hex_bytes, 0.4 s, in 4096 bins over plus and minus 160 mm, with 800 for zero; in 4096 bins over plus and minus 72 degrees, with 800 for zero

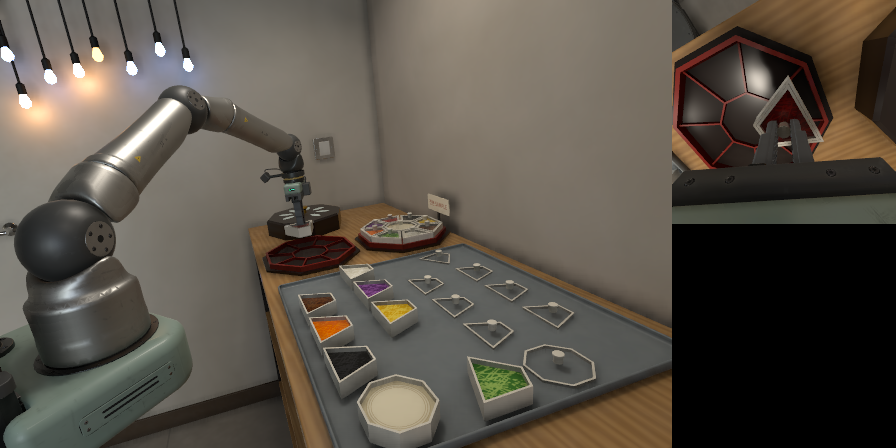R -145 288 1141, 1 100 0, 6 0 100, 14. Camera 1208, -3 26 96, 99 12 0

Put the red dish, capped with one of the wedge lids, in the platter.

82D8D38307FC80187EFF6
